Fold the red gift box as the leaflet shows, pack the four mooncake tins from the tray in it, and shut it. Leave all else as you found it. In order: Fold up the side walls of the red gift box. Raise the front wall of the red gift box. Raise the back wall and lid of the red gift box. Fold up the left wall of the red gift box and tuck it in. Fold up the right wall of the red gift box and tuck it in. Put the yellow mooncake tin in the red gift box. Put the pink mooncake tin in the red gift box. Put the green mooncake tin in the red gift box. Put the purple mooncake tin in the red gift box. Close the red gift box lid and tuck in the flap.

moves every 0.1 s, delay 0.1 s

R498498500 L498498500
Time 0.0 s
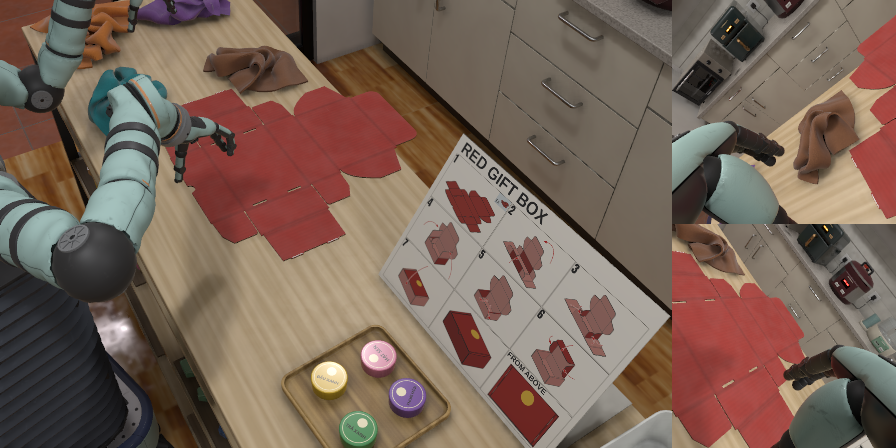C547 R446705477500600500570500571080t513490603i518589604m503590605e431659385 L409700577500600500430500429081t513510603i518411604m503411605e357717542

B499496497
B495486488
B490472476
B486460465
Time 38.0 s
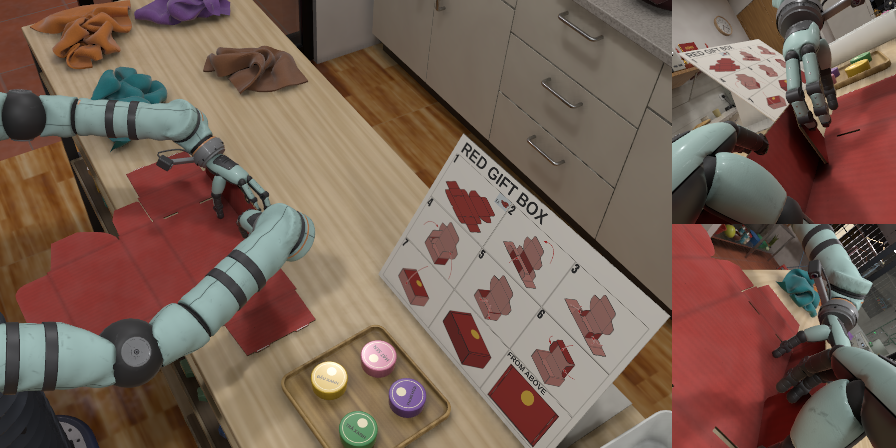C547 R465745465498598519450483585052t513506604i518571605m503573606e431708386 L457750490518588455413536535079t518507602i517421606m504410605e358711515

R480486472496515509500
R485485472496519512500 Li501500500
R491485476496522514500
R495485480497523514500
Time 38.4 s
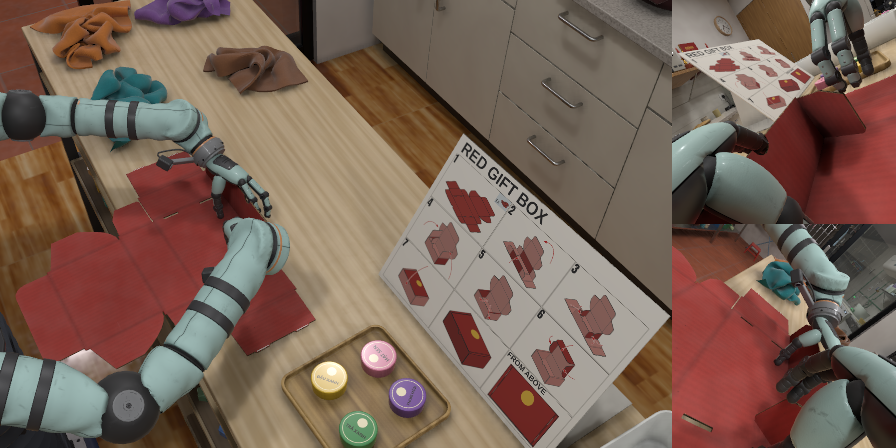C547 R458739454489598515475482595052t513506604i518571605m503572605e432711369 L457750490518588455413536535079t518507602i517421606m504410605e358711515

R497487482498523514500
R498488482500523514500
R498490482502522514500
R497493481503521515500
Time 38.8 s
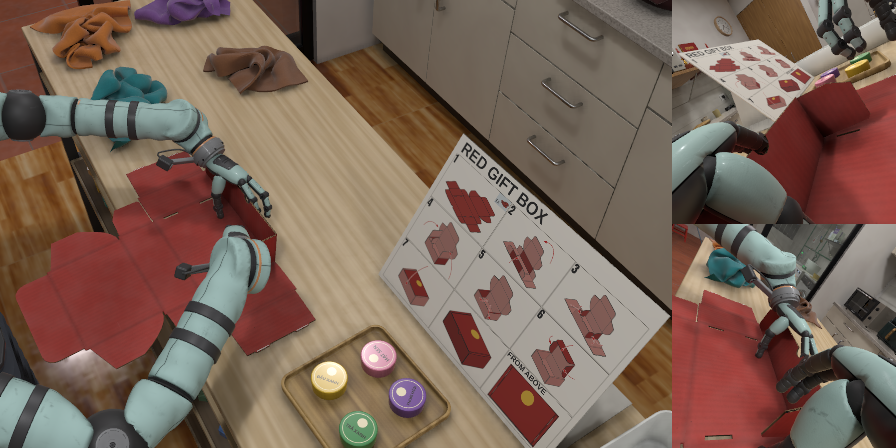C547 R456733446475595521514482597052t513506604i518571605m503572605e431710354 L457750490518588455413536535079t518507602i518421606m504410605e358711515

R496496479504521516500 Li500501500
R494500475505520517500e484507465
R491505472507519518500
R489508469508518518500
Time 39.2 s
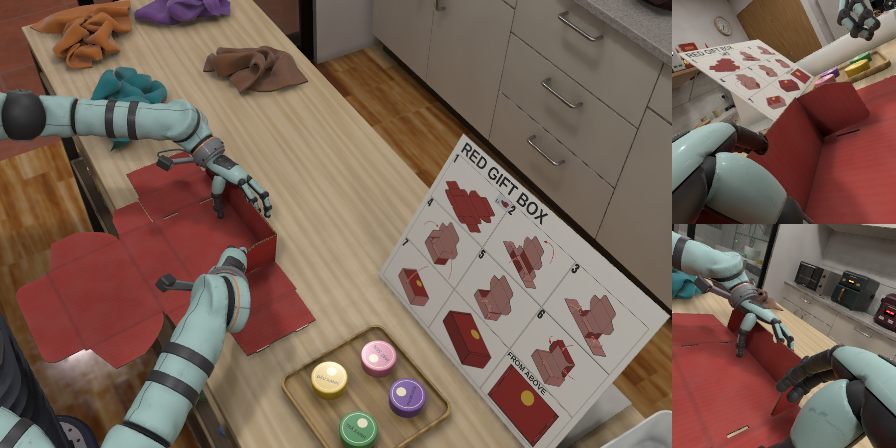C547 R453732437462585537548483586052t513506604i518571605m503572605e426711339 L457750490518588455413536535079t518507602i517422606m504410605e358711515

R488511467509517518500
R485514467511516518500
R482516470512516518500 Li501501501
R478518474513516517500
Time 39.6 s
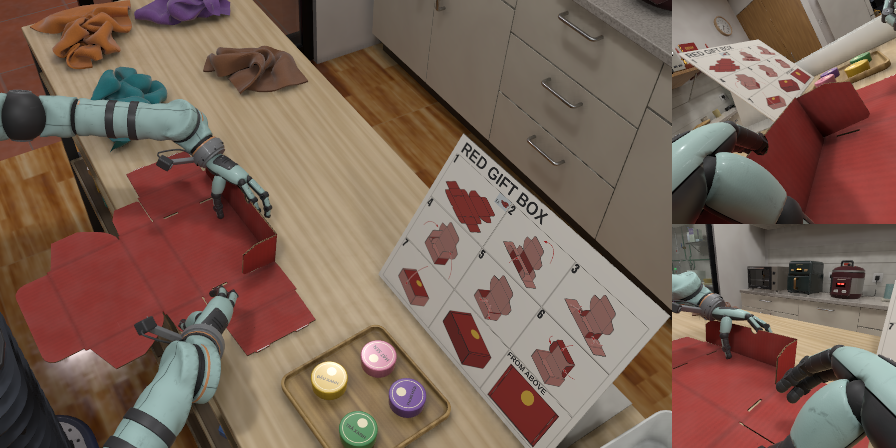C547 R446737423455566560572487568052t513506604i518571605m503572605e412715321 L457750490518588455413536535079t518507602i517422606m504410605e358711515

R474521479514516516500
R470525482515516515500
R467529484515517514500
R465533486516517513500 Li501501500
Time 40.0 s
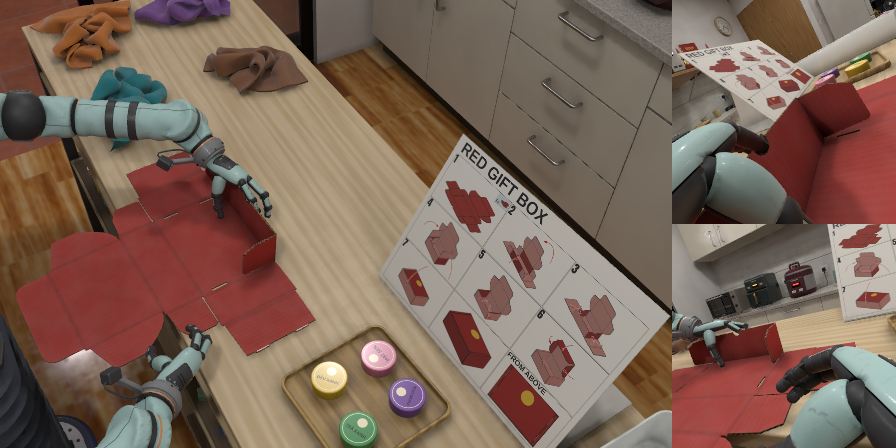C547 R434746414461540583589493545052t513506604i518571605m503572605e390724310 L457750490518588455413536535079t518508602i517421607m504410605e358711515

R467532490516516511500 Lt493498500i501500500
R473527496514513508500
R476519508511510506500
R475512523510509504500 Li501500500
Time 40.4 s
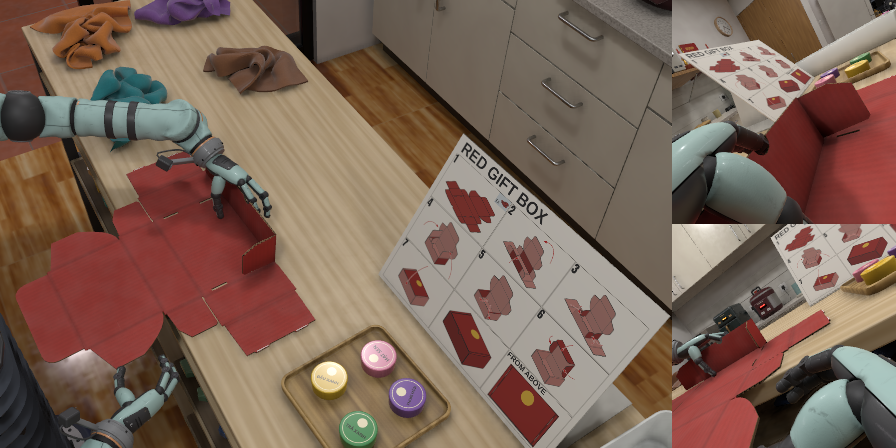C547 R421758411477515596597499523052t513506604i518571605m503572605e356740317 L457750490518588455413536535080t518507602i518420606m504410605e358711515

R472507536508507502500
R470504544505504501500 Li500499499
R477501537502502500500
R489499519t500503500 Lt494498500i499500500
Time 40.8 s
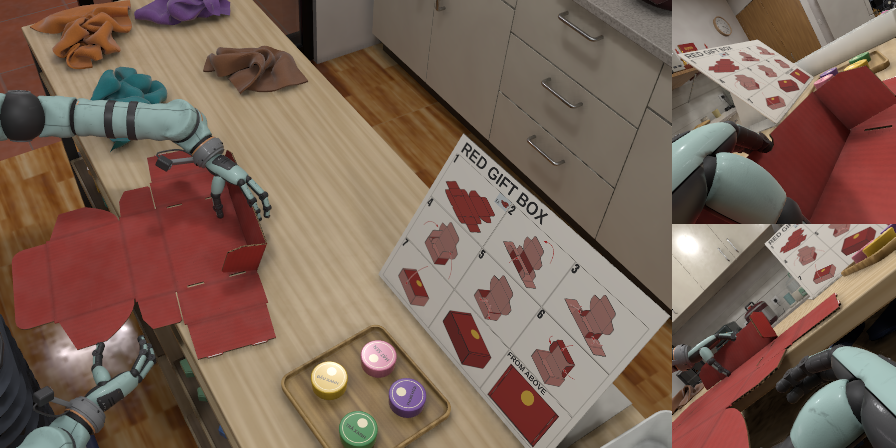C547 R410760426486503599599500514054t513504604i518571605m503572605e339748333 L456750490518588456413536535081t515508602i518419606m504410605e358711515

R498499507 Li500502501
Li500504501
Rt500501500 Li500503501
Rt500499500
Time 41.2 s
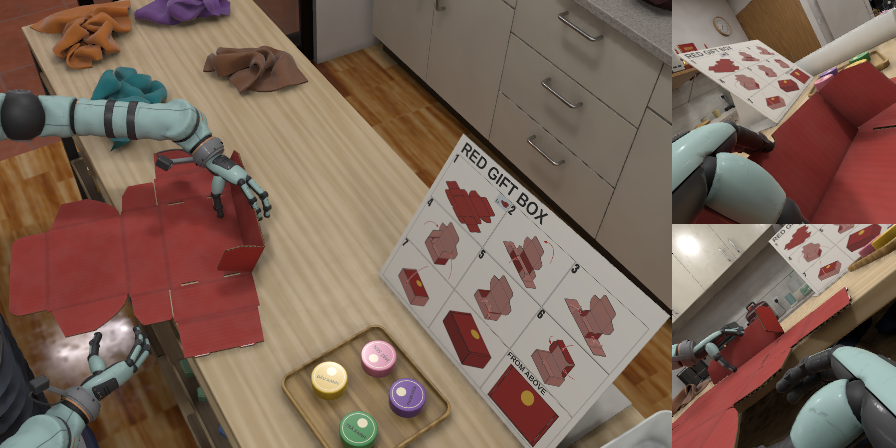C547 R408760429486504599599500514051t513507604i518571605m503572605e337748335 L456750490518588456413536535081t516508602i517419606m504410605e358711515

Li500503500
R502500501 Li500503500
hold
R501500501 Li500503501
Li500504501
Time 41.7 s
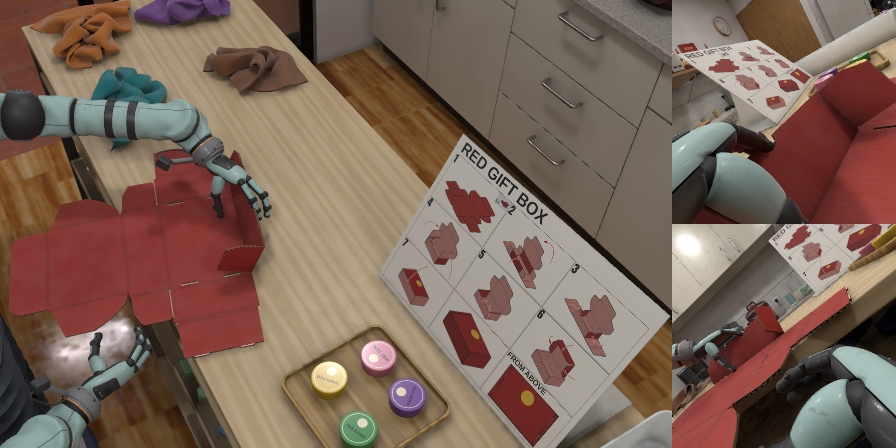C547 R409761429486504599599500514052t513506604i518571605m503572605e338749335 L456750490518588456413536535081t516508602i517420606m504410605e358711515

hold
Li500504501
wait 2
R482495513500507500500e481496506 Li500503500
R463489526500514500500e458492519 Li501502500
R460483533499517500500e453490527 L498510499
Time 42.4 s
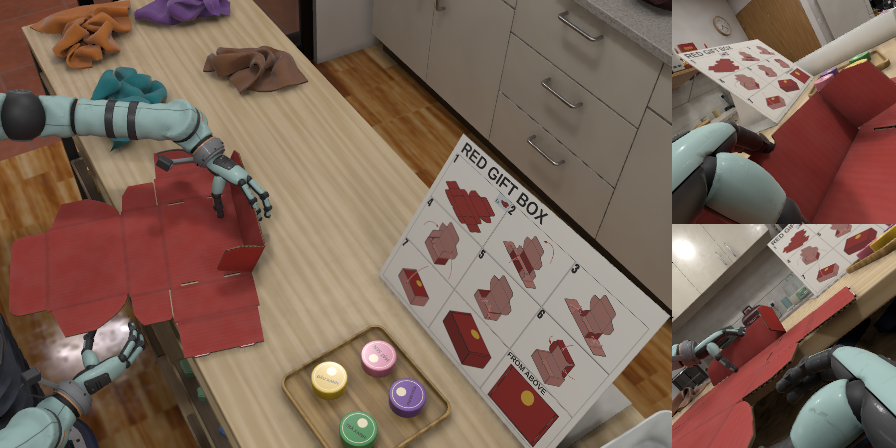C547 R403759433493504600600500507052t513506604i518571605m503572605e335748337 L457750490518588456413535535081t516509602i517421606m504410605e358711515

R473483527498513500500e464490526
R488490514498506501500e482495515
Ri500499500e495499504 Li499502501
R502500501
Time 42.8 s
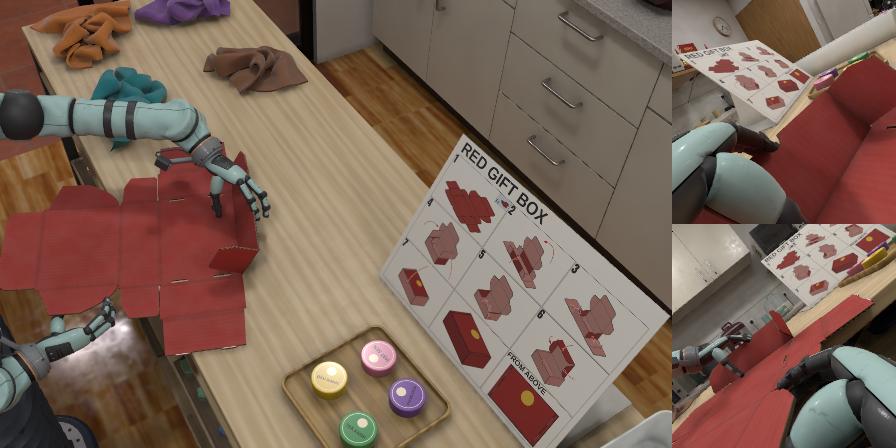C547 R394754441510506599600500490053t513506604i518573605m503572605e319744347 L456750490518588456413536535081t516510602i519421606m504410605e358711514

Rt500501500
Ri499498500
hold
R501500501500500500500i499498501 Li499502500
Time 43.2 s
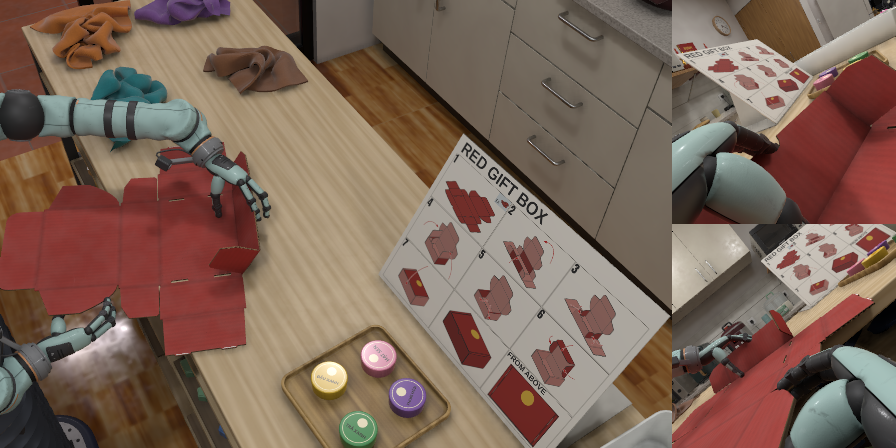C547 R394754441509506599600500491053t512506604i518573605m503572605e320744346 L456750490518588456413535535081t516511601i518420606m504410605e358711514

Ri500498501e499500501
R498494506499503500500e512505492 Li499501500
R497492507499504500500e514505490
Ri501497500e507502496 Li499501500
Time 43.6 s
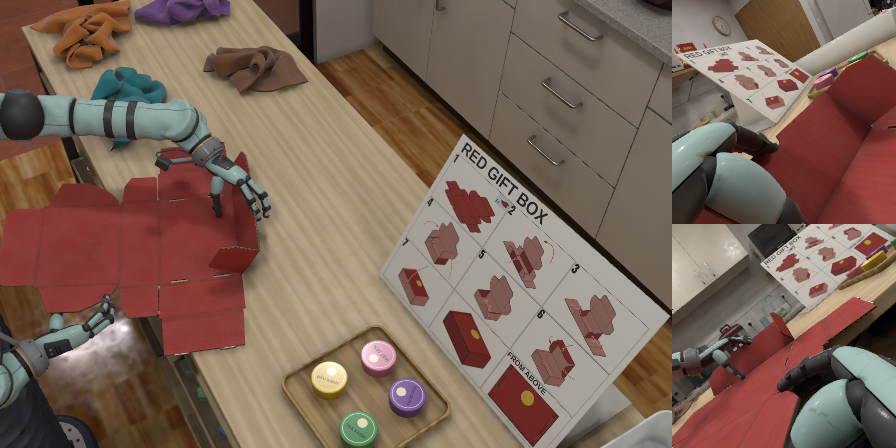C547 R394753443512506599599500488052t512507604i517573606m503572605e321745345 L456750490518588456413535535081t516511601i517420606m504410605e358711515

Rt502500501 Li499501500
hold
Ri500501500
R501500501 Li499502500
hold
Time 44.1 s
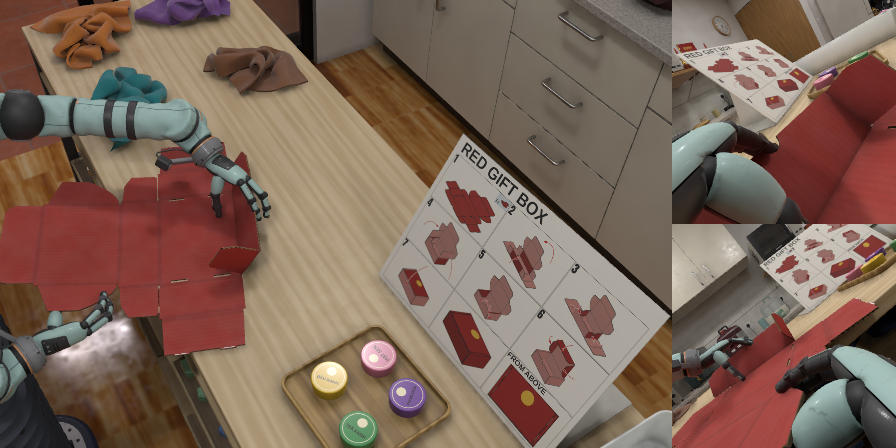C547 R393752443513506599599500487051t513507605i518571606m503572605e323745344 L456750490518588456413535535081t516511602i517420606m504410605e358711514

Rt501501500i499498500m500499501 Li500502501
Rt500506499i499495499m500497500 Li500503501
Rt501512499i499491499m500495500 Li500502501
Ri500493499m500496499 Li500502500
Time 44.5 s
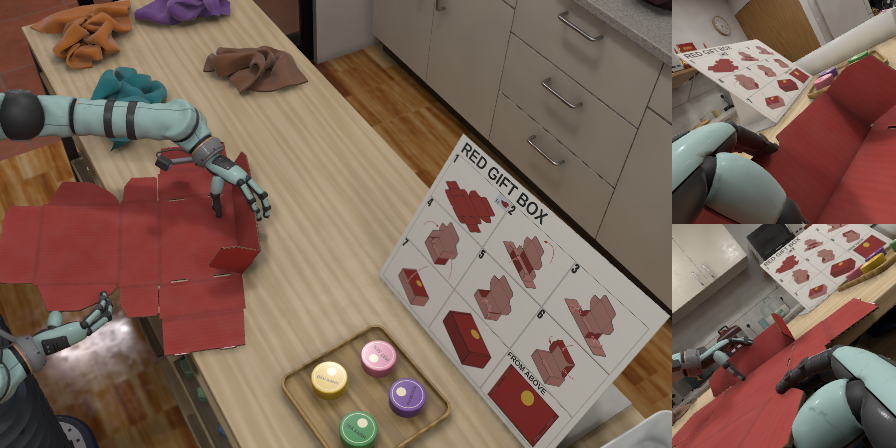C547 R393752443513506599599500487047t512509605i518569605m503570605e323745344 L456750490518588456413535535081t516511601i517419606m504410605e358711514

Rt501507499i500497500m500499500 Lt494495501i500501500
Rt501500500i500501500m500502500
Rt501496500i500503500
Rt501495500i500504500m500503500
Rt501495500
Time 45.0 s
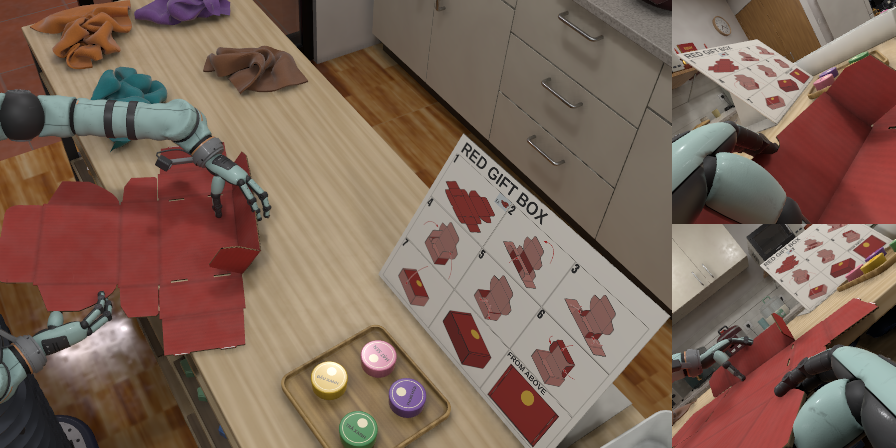C547 R394752443513506599599500487040t512514604i518567605m503569605e323745344 L456750490518588456413535535081t516511601i517420606m504410605e358711514

Rt501496500i500503500
Rt500496500
Ri500502500
hold
Rm500501500
Rt501499500
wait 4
Rt500499500
hold
hold
hold
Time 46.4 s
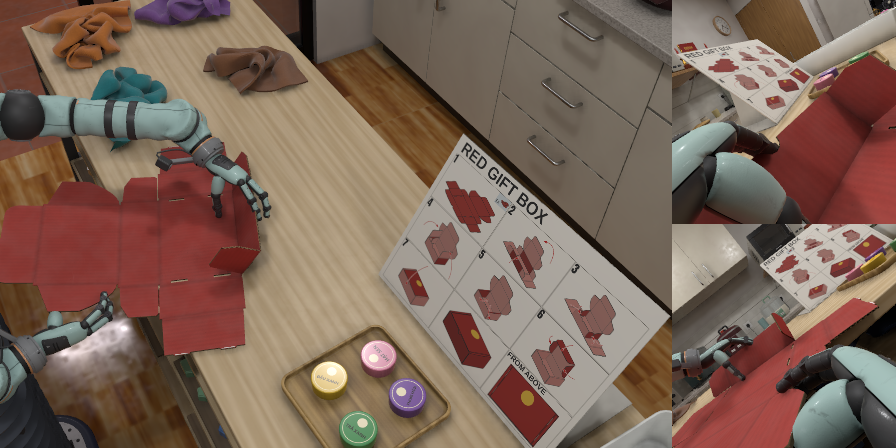C547 R394752443513506599599500487050t512508604i518571605m503571605e323745344 L456750490518588456413535535081t516511602i518419606m504410605e358711514

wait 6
Li501500500
hold
hold
hold
Li499501500
hold
hold
hold
Li500501501
Li500502501
Li500501500
hold
Li500500499
hold
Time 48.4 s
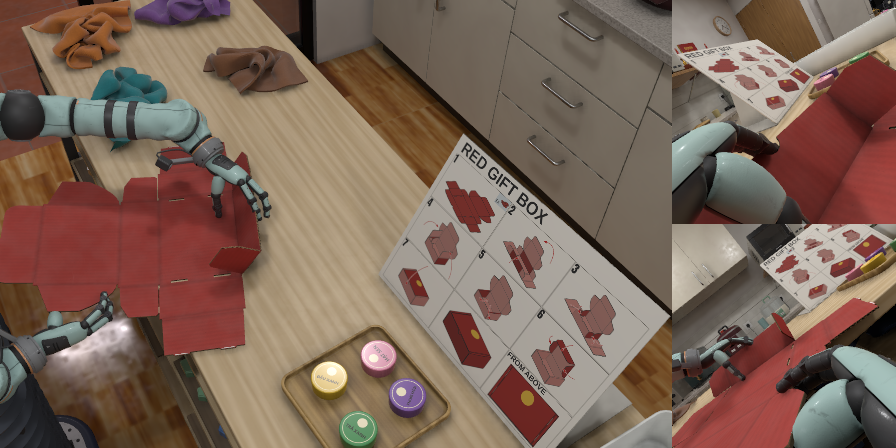C547 R394752443513506599599500487050t512508604i518571605m503571605e323745344 L456750490518588456413536535081t516511601i517420606m504410605e358711514

Li500501501
Li500502501
Li500503501
Li500502500
hold
Li501501500
hold
Li501502501
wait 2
Li500502500
